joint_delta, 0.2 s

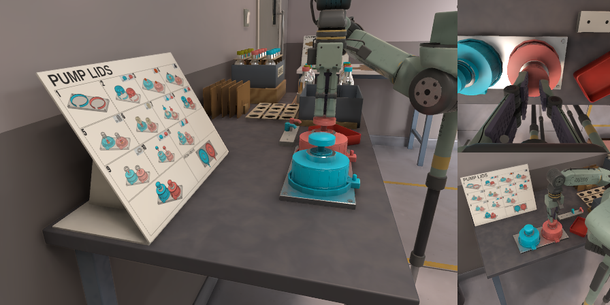R joints 65 107 -57 132 125 -102 90, 512 35 138, 0 0 -100, -26 -97 0, 16. Torso joints 570. Base. Camera 712 797 315, 4 -94 -35, -100 -3 -2

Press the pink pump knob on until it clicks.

R500497495505495503501500 B500500500
